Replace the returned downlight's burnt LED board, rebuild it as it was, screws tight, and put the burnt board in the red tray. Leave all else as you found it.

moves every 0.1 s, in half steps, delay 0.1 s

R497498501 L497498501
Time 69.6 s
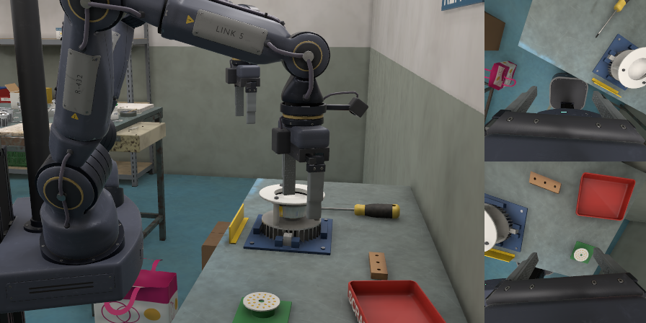C513 R521561444500600500522500402110e446479445 L499545561500600500522500403110e426477588

R497494501 L497494501
R497480501e502482501 L497482501e500482500
R499464502e502464501 L497464501e500464500
R499450502e500454500 L497450501e500454500
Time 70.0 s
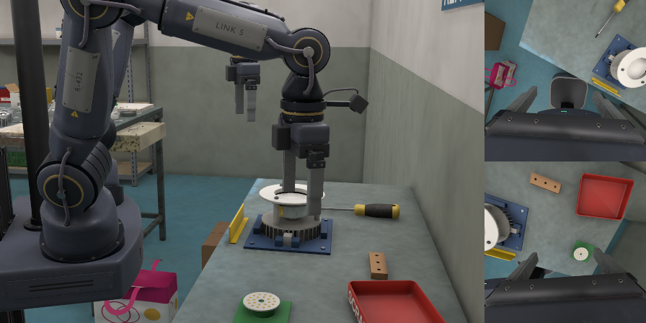C513 R521558444500600500522500402110e445478445 L499543561500600500522500403110e426476588

R497446501e500456500 L497446501e500456500
R498448499e498456499 L498448499e500458500
R497454501e500458500 L497454501e503458499
R497458501e502458501 L499458502e503458499
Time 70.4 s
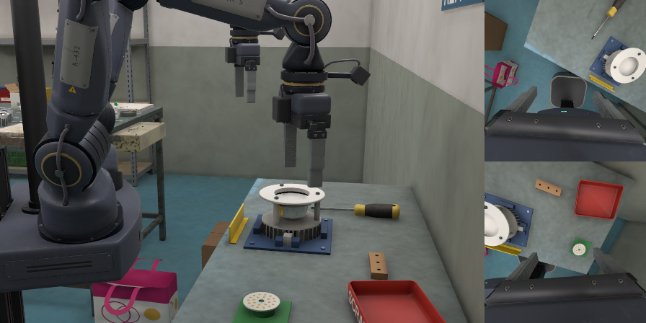C513 R521546444500600500522500402110e445467445 L499531561500600500522500402110e426464588

R497454501e502456501 L499456502e503456499
R497460501e503458499 L497462501e502456501
R497474501e504464500 L497474501e502462501
R497490501
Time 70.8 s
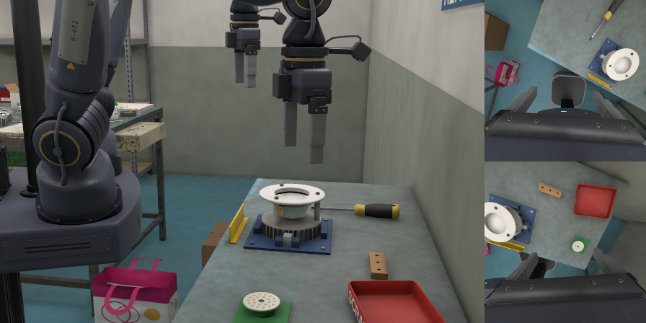C513 R521539444500600500522500402110e445458445 L499523561500600500522500402110e426455588

L497498501
hold
hold
hold
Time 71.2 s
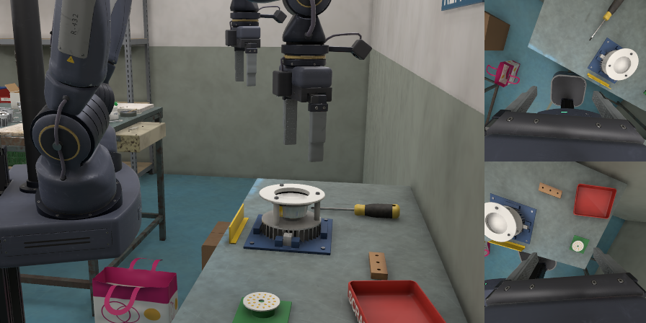C513 R521539444500600500522500402110e446457445 L499523561500600500522500403110e426455588

B501500498
B503500488
B506500472
B510501455
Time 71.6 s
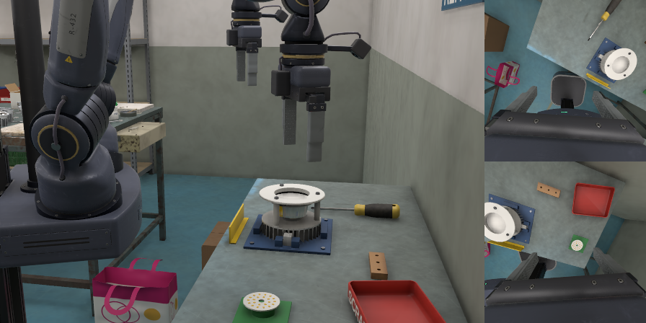C513 R520538442500600500520500402110e445457444 L501523559500600500520500402110e427455588

B514501442
B516501433
B517500429
B516500429
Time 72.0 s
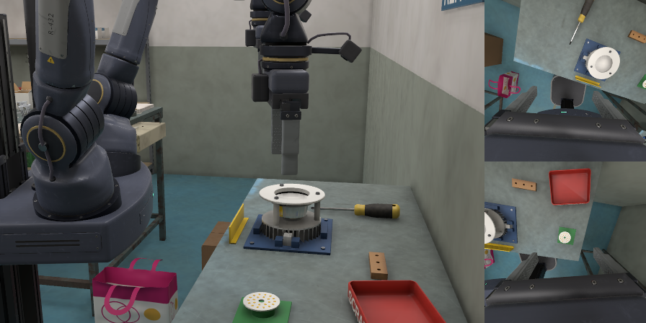C513 R511539423500600500503500400110e438457439 L512524542500600500503500400110e443455583

B515500435
B513500445
B510501457
B506501473
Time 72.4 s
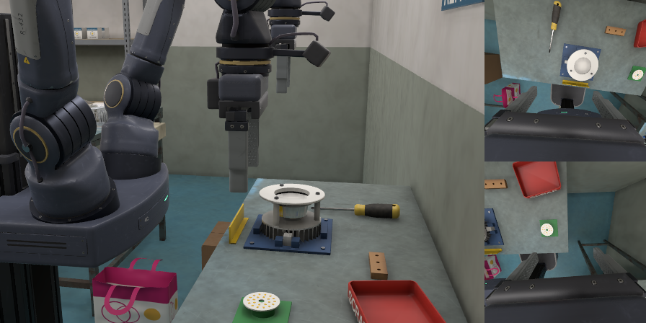C513 R497539406500600500485500401110e428457434 L520523522500600500485500401110e460455575

hold
hold
hold
hold
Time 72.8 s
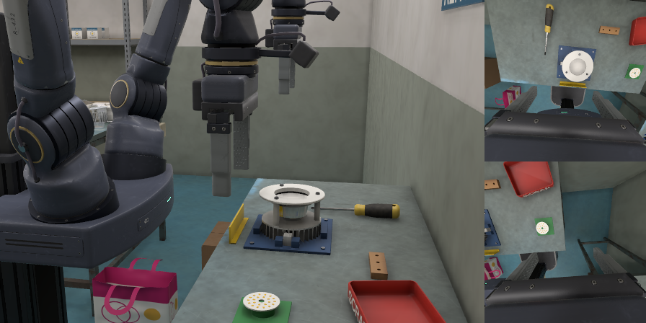C513 R495538403500600500482500402110e426457433 L521523519500600500482500402110e464455572

hold
R509492519496522500460 L517514510500502500460
R517486539490546502460 L540532518499504497460
R528478559486570507460 L564552529499504497460
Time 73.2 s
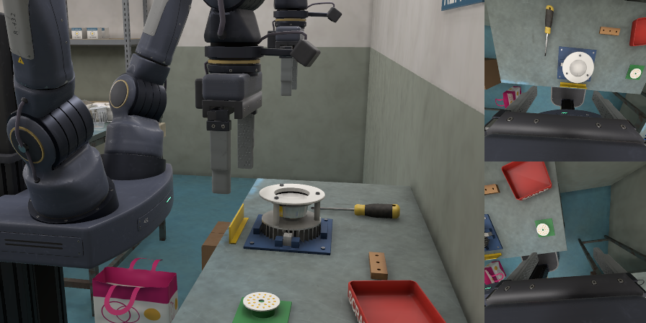C513 R496538405500600499472499404110e426457433 L523525520500600500481500402110e465455572

R533476571484586510460 L579562534499506497500
R535474576483592512465 L584566537500506496460
R536472580484596515500 L586568538498506495460
R533472581489594519500 L584568537498506495465
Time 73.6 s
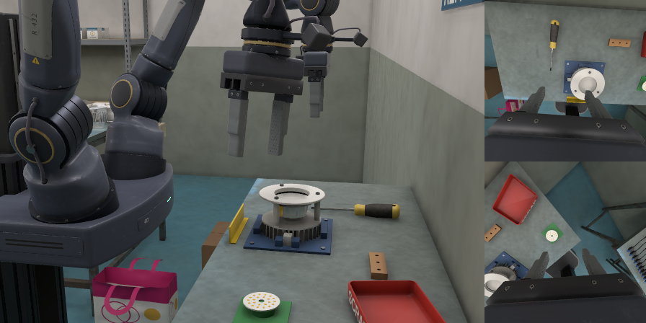C513 R503533419488599490423485437059e433457436 L540538527502600500477500403071e474460570

R532474583493596519500 L583570536498508495500
R534474584495594520500 L575574533500506496500
R533472586499594522500 L565582530500506496500
R536472589503596521500 L549590523
